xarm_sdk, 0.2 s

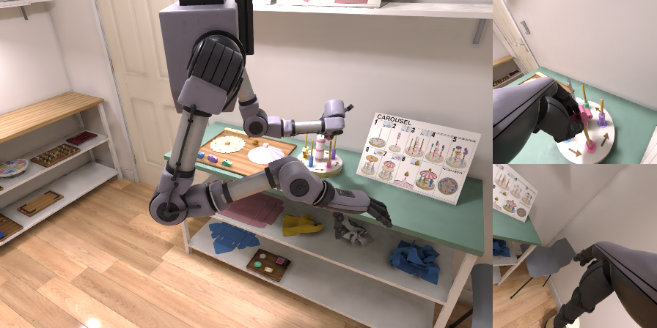R 379 -302 306, 36 -12 -92, 93 13 35, 96, tips 15 -12 123, 26 105 124, 5 106 125, -16 106 122, -40 102 103. L 457 413 205, 33 19 -93, 49 -87 -1, 11, tips 15 -33 124, 21 -58 126, 5 -59 125, -12 -42 56, -28 -40 51. Base. Camera 120 -934 885, -3 85 -52, 100 1 -4
right.set_servo_cartesian([379.3, -301.7, 306.3, 159.4, 9.0, 94.8])
right.set_gripper_position(850)
right.move_thumb(15.0, -12.1, 123.0)
right.move_index(25.9, 105.5, 124.4)
right.move_middle(5.0, 106.4, 125.3)
right.move_ring(-16.1, 106.2, 121.7)
right.move_little(-39.7, 102.0, 103.2)
left.set_servo_cartesian([457.5, 413.5, 205.5, -179.5, -22.2, 29.4])
left.set_gripper_position(94)
left.move_thumb(14.7, -32.8, 123.7)
left.move_index(21.4, -58.1, 125.7)
left.move_middle(5.0, -58.8, 125.0)
left.move_ring(-11.7, -42.1, 56.1)
left.move_little(-27.6, -39.5, 51.5)
base.move(0.0, 0.0, 0.0)

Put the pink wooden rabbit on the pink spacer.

right.set_servo_cartesian([379.5, -301.8, 306.4, 159.4, 9.0, 94.8])
right.move_thumb(15.0, -12.0, 123.1)
right.move_index(25.9, 105.4, 124.4)
right.move_middle(5.0, 106.3, 125.3)
right.move_ring(-16.1, 106.2, 121.8)
left.set_servo_cartesian([463.5, 412.1, 200.0, -179.1, -22.4, 30.1])
left.set_gripper_position(0)
left.move_thumb(16.8, -52.8, 116.4)
left.move_index(20.4, -46.5, 121.6)
left.move_middle(5.0, -49.9, 121.1)
left.move_ring(-11.5, -41.3, 56.4)
left.move_little(-27.4, -39.6, 51.4)
base.move(-0.1, 0.1, 0.0)
